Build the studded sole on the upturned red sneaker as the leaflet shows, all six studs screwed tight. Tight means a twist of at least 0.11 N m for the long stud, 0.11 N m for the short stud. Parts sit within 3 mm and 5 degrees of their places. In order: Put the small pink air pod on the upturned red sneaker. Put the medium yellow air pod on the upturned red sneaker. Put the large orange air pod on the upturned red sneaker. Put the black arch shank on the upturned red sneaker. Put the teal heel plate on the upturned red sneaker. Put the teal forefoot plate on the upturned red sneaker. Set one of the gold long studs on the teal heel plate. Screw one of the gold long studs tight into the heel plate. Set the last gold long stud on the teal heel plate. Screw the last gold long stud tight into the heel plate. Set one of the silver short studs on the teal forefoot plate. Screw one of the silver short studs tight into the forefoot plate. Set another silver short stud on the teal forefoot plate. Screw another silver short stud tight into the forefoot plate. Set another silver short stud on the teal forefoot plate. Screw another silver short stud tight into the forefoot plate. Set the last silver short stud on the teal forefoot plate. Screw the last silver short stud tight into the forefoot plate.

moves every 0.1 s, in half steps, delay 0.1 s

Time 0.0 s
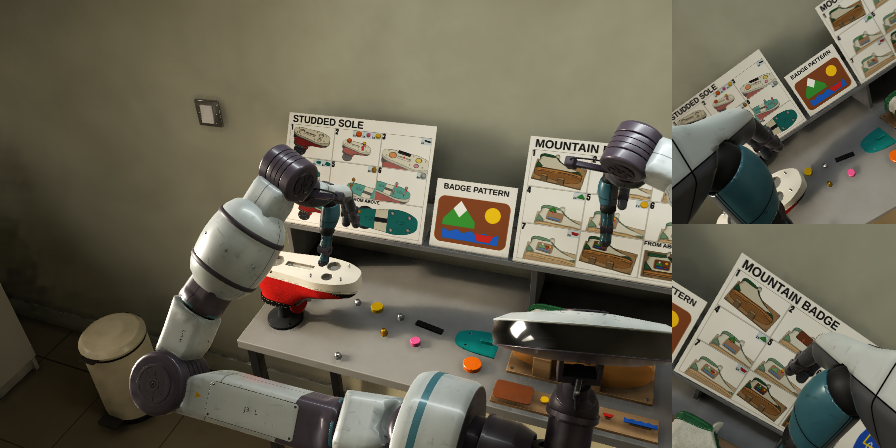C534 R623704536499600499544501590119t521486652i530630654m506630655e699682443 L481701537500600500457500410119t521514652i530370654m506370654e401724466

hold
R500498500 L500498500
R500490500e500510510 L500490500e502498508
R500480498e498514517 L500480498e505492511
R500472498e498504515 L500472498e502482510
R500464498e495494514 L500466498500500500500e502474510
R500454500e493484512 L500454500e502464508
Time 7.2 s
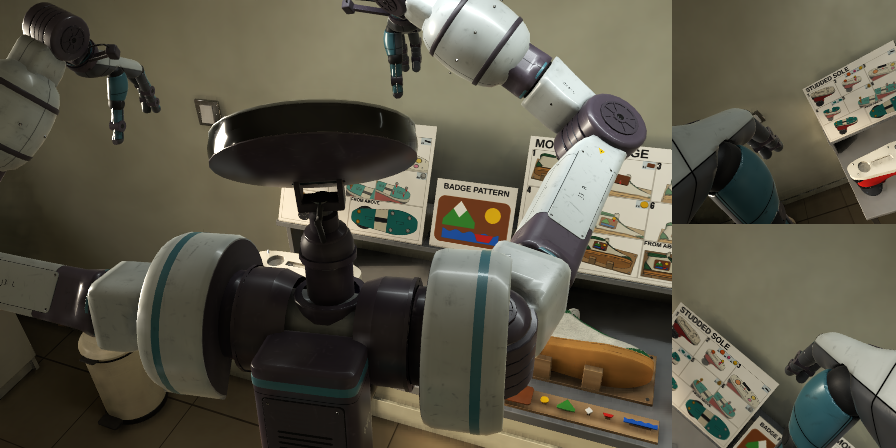C534 R523637587499600499525501597119t521486652i530630654m506630655e600640507 L383633561501600500476500403119t521514652i530370654m506370654e317651471

hold
hold
hold
hold
hold
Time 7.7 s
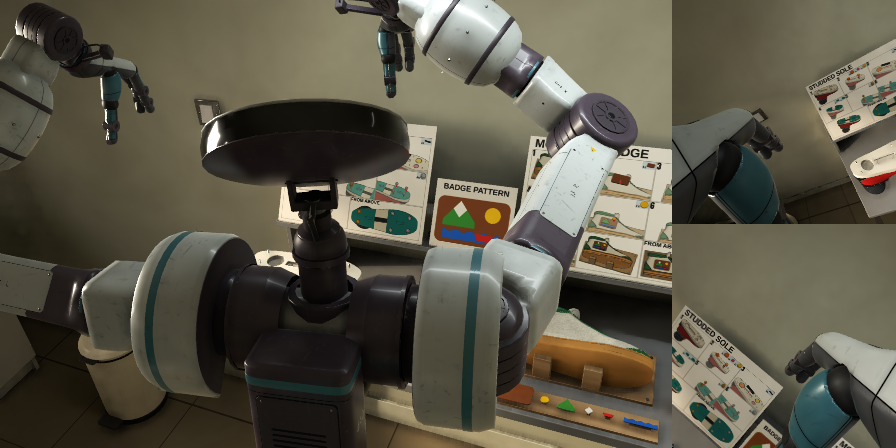C534 R520637588499600499525501597119t521486652i530630654m506630655e598640508 L381633562500600500476500403119t521514652i530370654m506370654e315651471

hold
hold
hold
hold
hold
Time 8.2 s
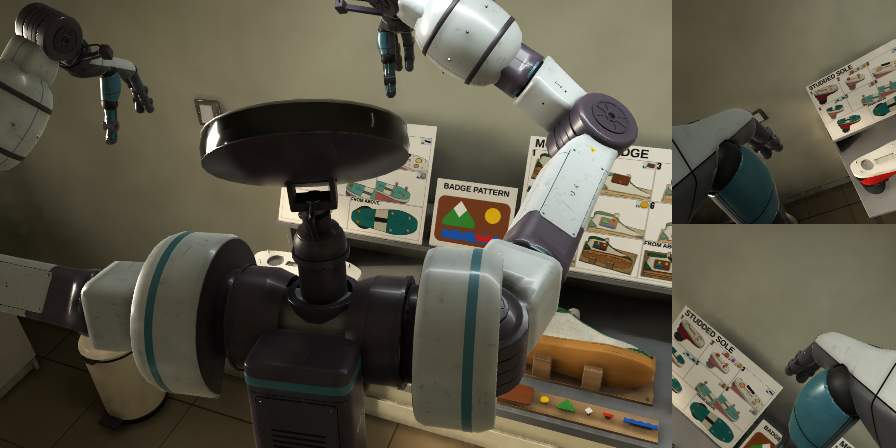C534 R520636588499600499525501597119t521486652i530630654m506630655e598640508 L381633561500600500476500403119t521514652i530370654m506370654e315651471

hold
E490506
E465520
E434538
E413550
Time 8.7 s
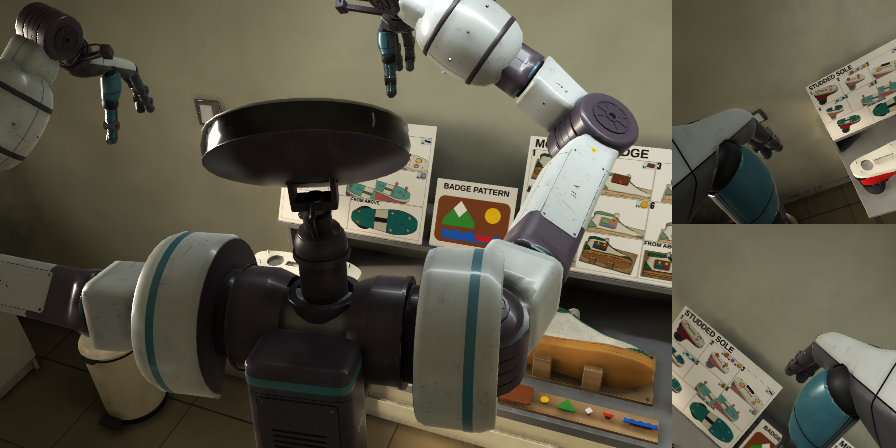C534 R520636588499600499525501597119t521486652i530630654m506630655e598640508 L381633561500600500476500403119t521514652i530370654m506370654e315651471

E412550
E433538
hold
hold
hold
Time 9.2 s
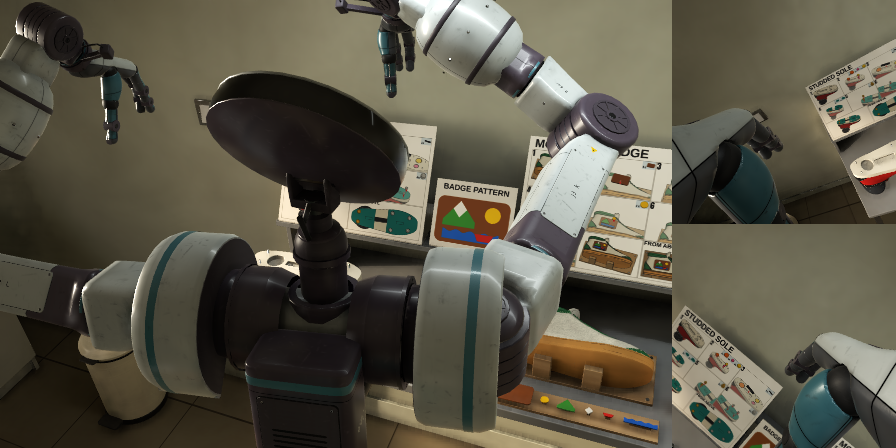C534 R520636588499600499525501597119t521486652i530630654m506630655e598640508 L381633561500600500476500403119t521514652i530370654m506370654e315651471

hold
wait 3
Ri499500500m500498500
Ri497500500m500476498
Ri494500500m500446482
Ri493500499m502434454
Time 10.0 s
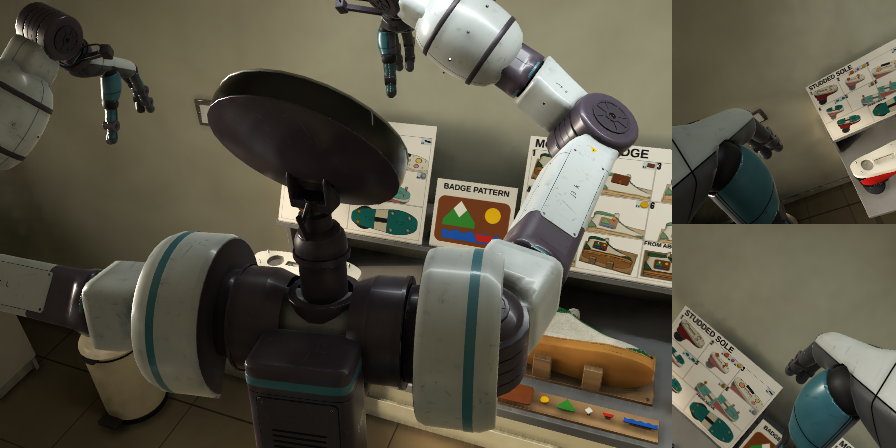C534 R520636588499600499525501597119t521486652i529630654m506623654e598640508 L381633561500600500476500403119t521514652i530370654m506370654e315651471

Rm503452449
Rm502479464
Rm501495485
Rm500498492
Ri499499500m500500494
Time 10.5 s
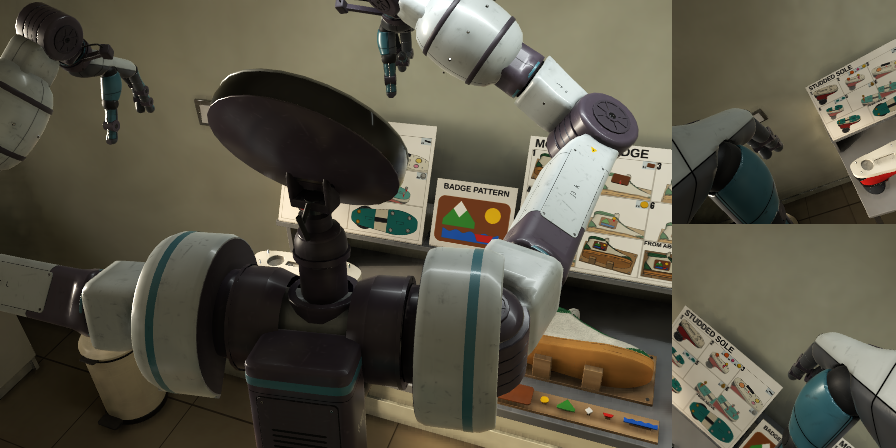C534 R520636588499600499525501597083t521486652i522626654m508554599e598640508 L381633561500600500476500403119t521514652i530370654m506370654e315651471

R499510498t500503501i499496500e508496493
R500524496500498500500t500507501i500493500e519490485
R501550490500496500500t500510501i500493499e536488474
R501582486500494500500t500511501i500493499e543506470
R504606482500494500500t500510500i500493499e543540474
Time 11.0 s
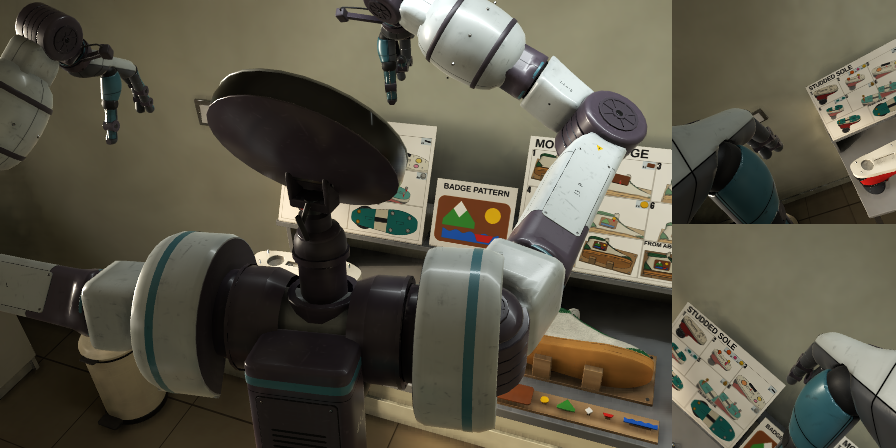C534 R520642587500600499523501597071t522493653i522616655m508554593e602638505 L381633561500600500476500403119t521514652i530370654m506370654e315651471

R503618480501492502500t500510500i500492500e539564479
R502628478498492501500t500511500i500490496e537576480
R502628478498492501500t500509498i501490490e533574477
R500626479500492500500t500510492i502490485e530572475
R501626477500492500500t502510486i503491485e527570474
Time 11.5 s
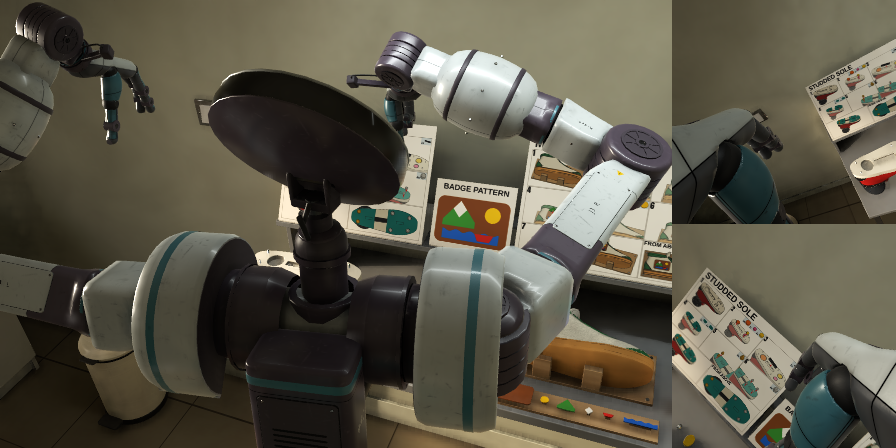C534 R521674581500600499517501599047t522510653i522600650m508554593e612654499 L381633561500600500476500403119t521514652i530370654m506370654e315652471

R500626475500492500500t502510483i502491491e526570472
R501628477498492501500t502507487i501496496e523568471
R502626478498492501500t500506493i500497499e519566469
R502626478500492500500t500504498i501496500e519566467
R501626477501492502500e517564468
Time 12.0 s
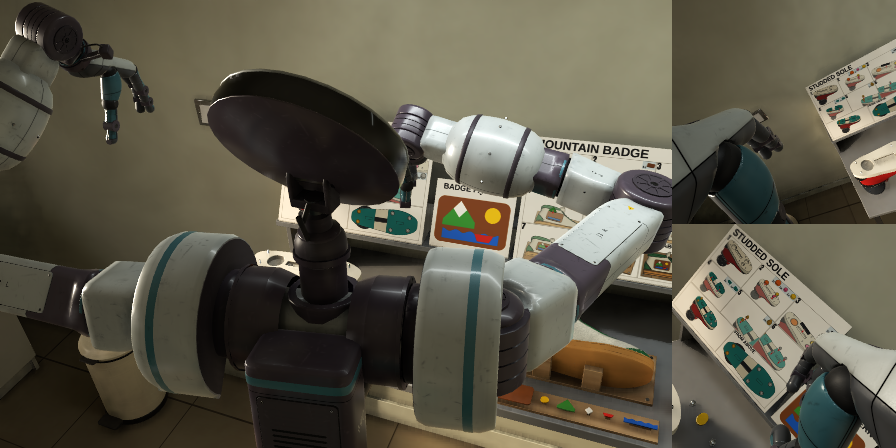C534 R521708575500600499509501600027t524524634i525589635m508554593e618672492 L381633561500600500476500403119t521514652i530370654m506370654e315651471

R500626475501492502500t500502500e514564467
R502610478500494500500t500503500e508570468
R502590483500496500500t500501499i500499499
R500568488500496500500t500504499i500496498m500500497
R501540493t500502500i499500500m501500500
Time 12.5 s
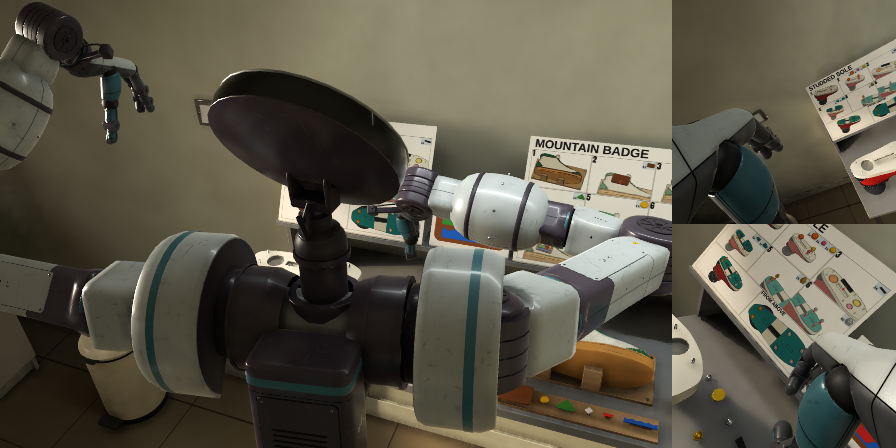C534 R521739569500600499503501600021t524528633i526585635m508554593e621689484 L381633561500600500476500403119t521514652i530370654m506370654e315651471

R501518497t500502500i500498500m500500499
Ri499502501m500500501
R500502500i500502500m500500501
Rm500500501
Ri500501500
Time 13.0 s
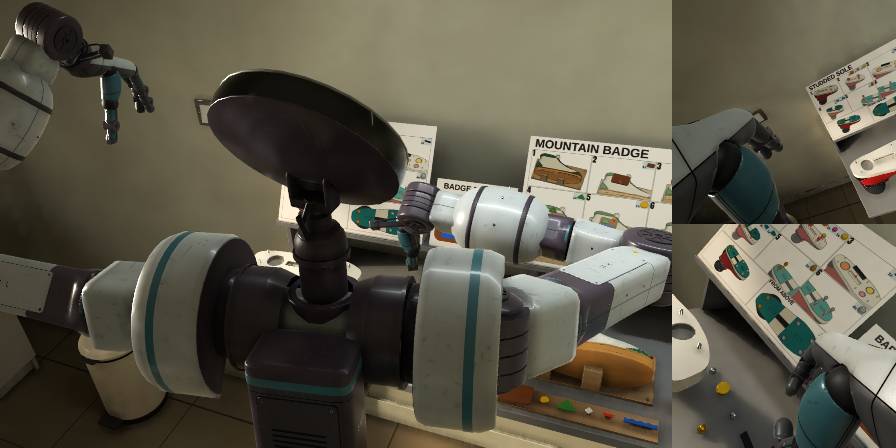C534 R521744568500600499502501600018t524531633i525585635m509554592e621692482 L381633561500600500476500403119t521514652i530370654m506370654e315651471

R500504496500498500500
R500510487
R501538481501496502500
R500576479501494502500
R500606479500494500500e501544472
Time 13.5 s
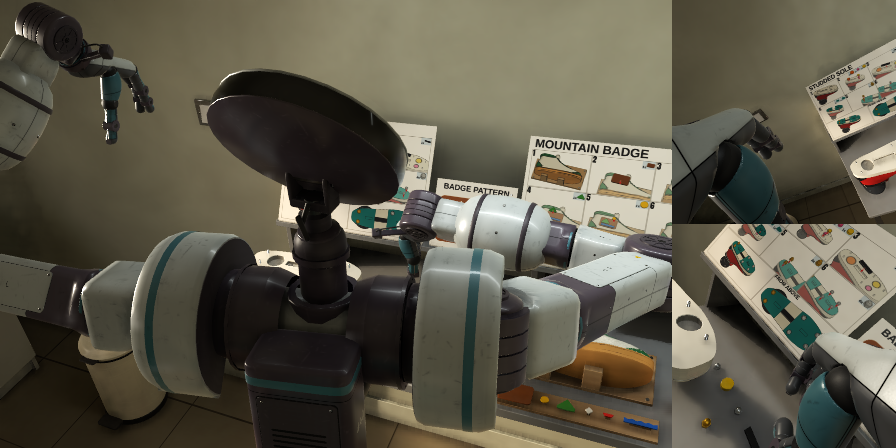C534 R521750565500600500500500600019t524531633i525586635m508554593e622694480 L381633561500600500476500403119t521514652i530370654m506370654e315651471

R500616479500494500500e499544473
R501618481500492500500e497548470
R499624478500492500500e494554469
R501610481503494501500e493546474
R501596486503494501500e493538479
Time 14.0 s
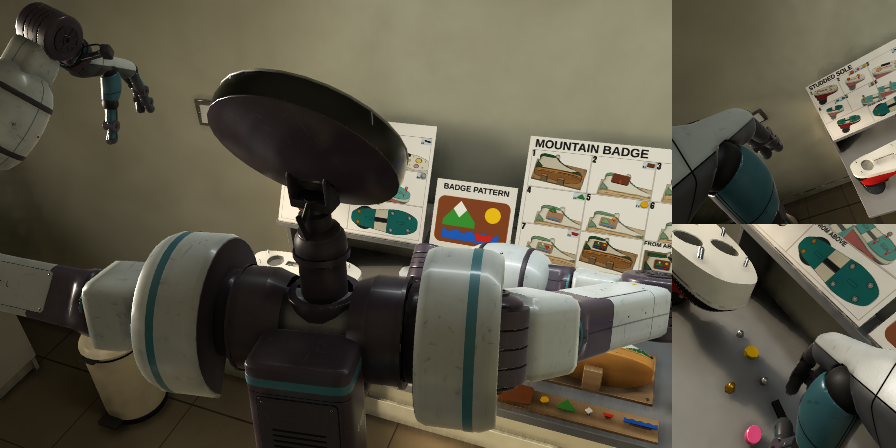C534 R521782560500600499493501600019t524531633i525586635m508554593e621707473 L381633561500600500476500403119t521514652i530370654m506370654e315651471

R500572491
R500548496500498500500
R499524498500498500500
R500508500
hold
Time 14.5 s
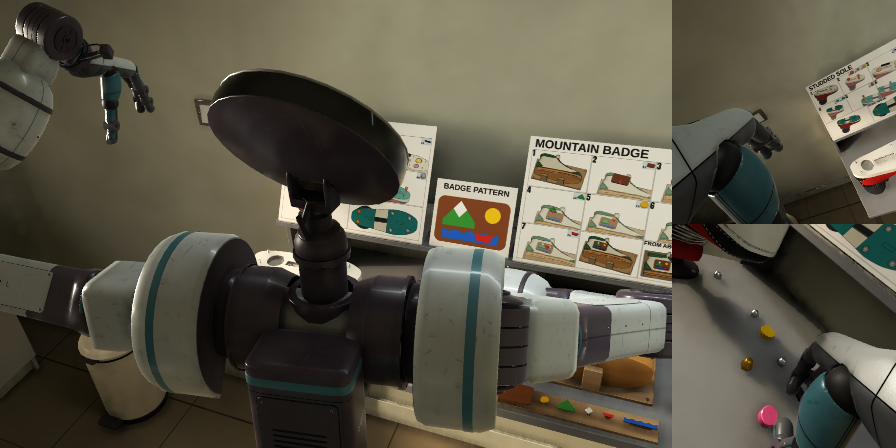C534 R521796558500600500490500599019t524531633i525586635m508554593e619714469 L381633561500600500476500403119t521514652i530370654m506370654e315651471

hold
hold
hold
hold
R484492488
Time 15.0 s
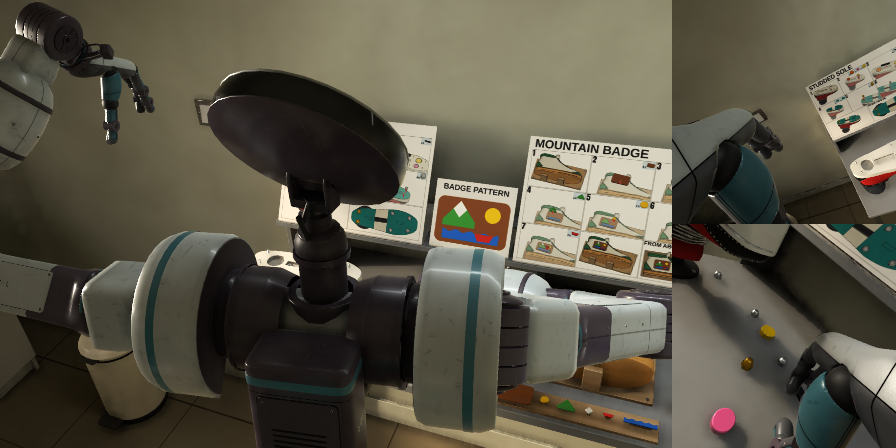C534 R521796558500600500490500599019t524531633i525586635m508554593e619715469 L381633561500600500476500403119t521514652i530370654m506370654e315651471

R468488474
R450496463
R442508456e477526508
R453516464e477524508
R467518477e483520502
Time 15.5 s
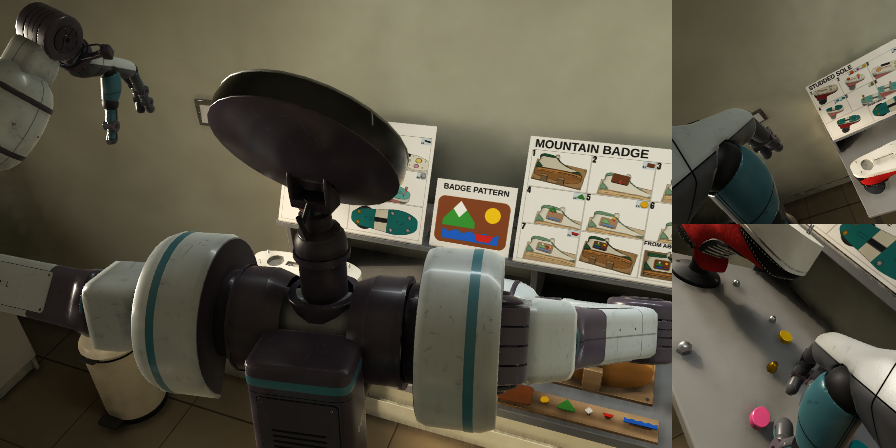C534 R510796549500600500490500599019t524531633i525586635m508554593e616718470 L381633561500600500476500403119t521514652i530370654m506370654e315651471

R485514490e491512500
Re497502499
hold
R500500500
hold
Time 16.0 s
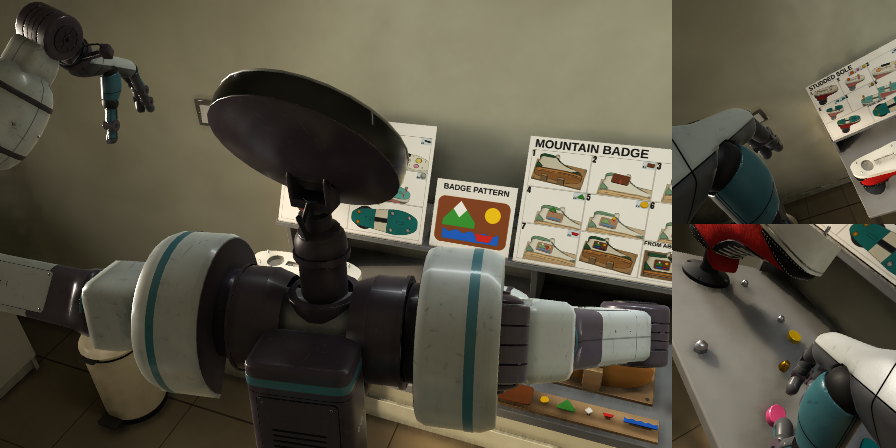C534 R508798548500600500490500599019t524531633i525586635m508554593e613721470 L381633561500600500476500403119t521514652i530370654m506370654e315651471

hold
R500512500
R501526497
R501532497
R500526500
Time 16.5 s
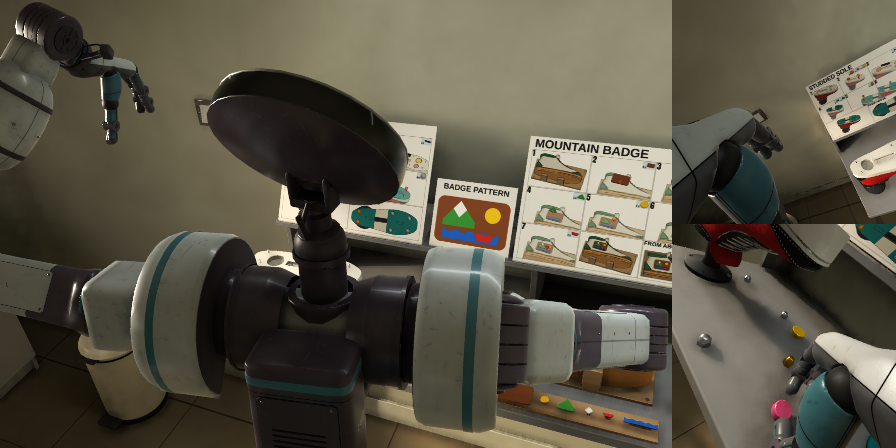C534 R508802547500600500490500599019t524531633i525586635m508554593e612722469 L381633561500600500476500403119t521514652i530370654m506370654e315651471

R500516500 L500500500
hold
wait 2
Rt500503500i500497500
R501500502500502500500t500505500i500495500
hold
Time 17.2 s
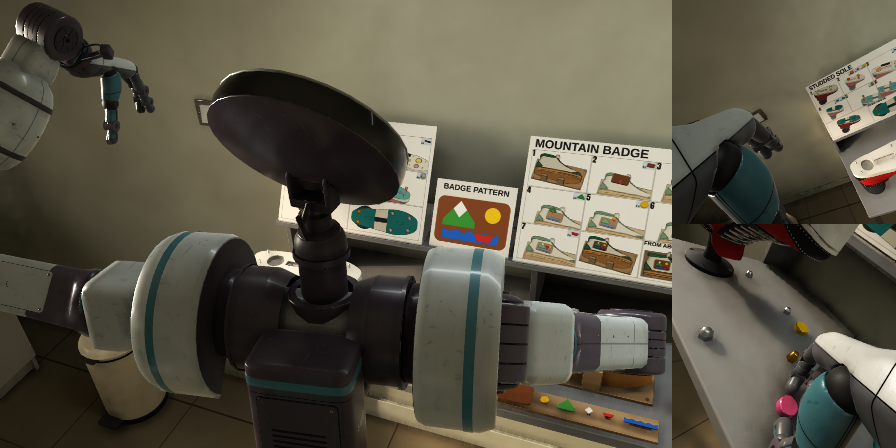C534 R508805547500600500490500599017t524532633i525584635m508554593e612724468 L381633561500600500476500403119t521514652i530370654m506370654e315651471

Ri500495500
Ri501495500
Rt500501500i501495500
Rt500502500i501495500
Rt500499500i500499500
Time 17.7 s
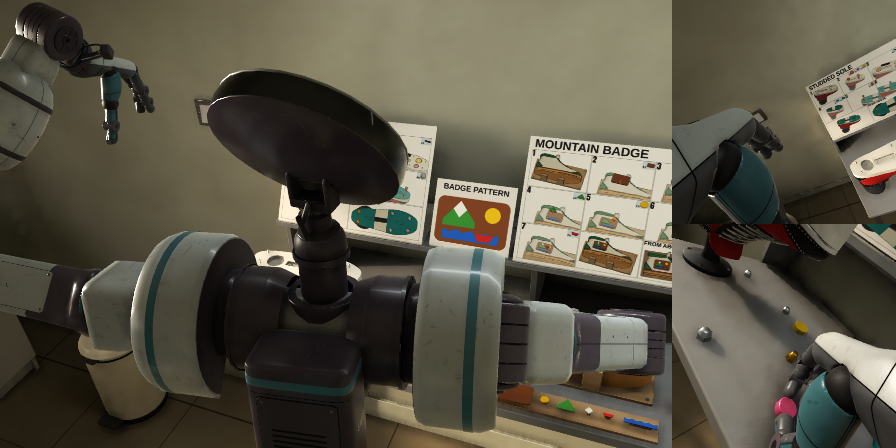C534 R508805547500600500491500600010t524536633i527577635m508554593e612724469 L381633561500600500476500403119t521514652i530370654m506370654e315651471

Rt501502499i500498498m500500497
Rt501504498i501497497m500499496
hold
Rt500505499i500495499m500500496
Ri500495499m500500496
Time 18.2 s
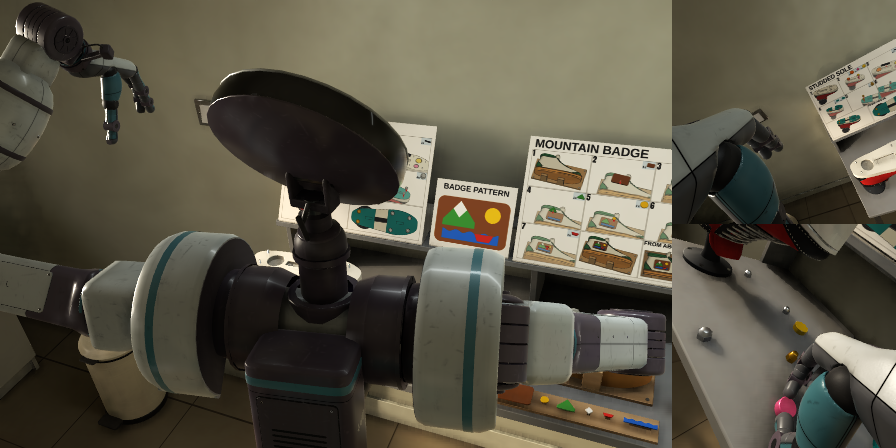C534 R508805547500600500491500600008t525537632i527577634m509554589e612724469 L381633561500600500476500403119t521514652i530370654m506370654e315651471

Rm500500496
Rt501506498i501494498m500500496
hold
Rm500500496
hold
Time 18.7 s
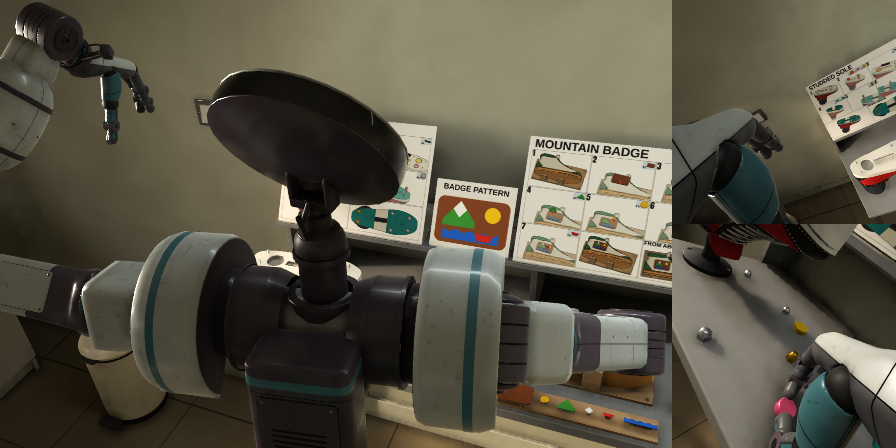C534 R508805547500600500491500600008t524537633i526576635m509554583e612724469 L381633561500600500476500403119t521514652i530370654m506370654e315651471

Rm500501497
hold
hold
hold
R500486500e506490506
R498466501e507484510
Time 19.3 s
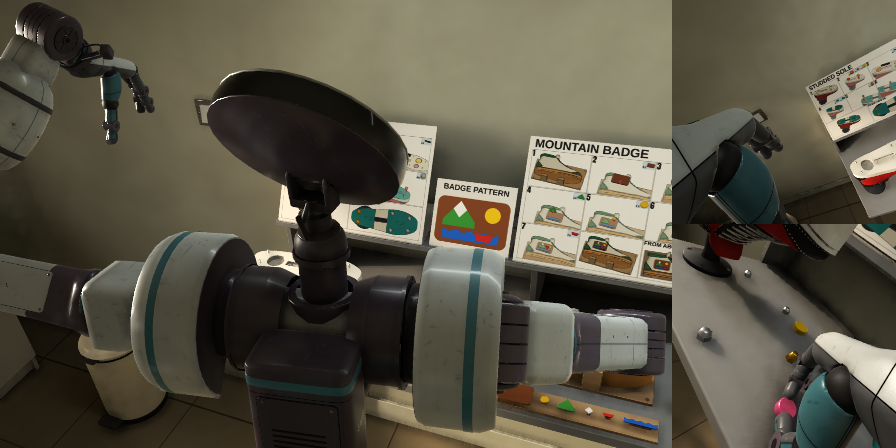C534 R508804547500600500491500600009t524537633i526576635m509555579e612724469 L381633561500600500476500403119t521514652i530370654m506370654e315651471

R495436507500504500500e507476517
R491414509500506500500e505470522
R486396512500506500500e502464533
R483386514499506498500e497462540
R481382519499508498500e489462547
